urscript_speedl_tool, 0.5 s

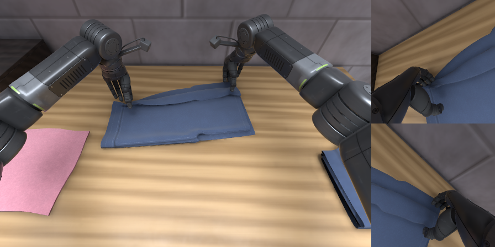R 165 416 558, 2 98 -20, -8 20 98, 63, tips 15 7 124, 21 86 126, 4 86 125, -13 86 121, -28 88 109. L -192 414 458, 12 93 -35, 30 -37 -88, 63, tips 15 -8 124, 21 -85 125, 4 -86 125, -12 -86 122, -28 -88 109. Base. Head 0 40. Camera 465, 0 76 65, 100 0 0

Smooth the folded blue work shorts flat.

speedl(in_tool([0.021, -0.021, 0.001, -0.42, 0.00, -0.04]), a=5) # right
rq_move(87) # right
set_thumb([0.000, 0.000, 0.000]) # right
set_index([0.000, 0.000, 0.000]) # right
set_middle([0.000, 0.000, 0.000]) # right
set_ring([0.000, 0.000, 0.000]) # right
set_little([0.000, 0.000, 0.000]) # right
speedl(in_tool([0.048, 0.003, -0.002, 0.55, -0.01, 0.06]), a=5) # left
rq_move(89) # left
set_thumb([0.000, 0.000, 0.000]) # left
set_index([0.000, 0.000, 0.000]) # left
set_middle([0.000, 0.000, 0.000]) # left
set_ring([0.000, 0.000, 0.000]) # left
set_little([0.000, 0.000, 0.000]) # left
set_base([0.000, 0.000, 0.000])
set_head([0.00, 0.00])
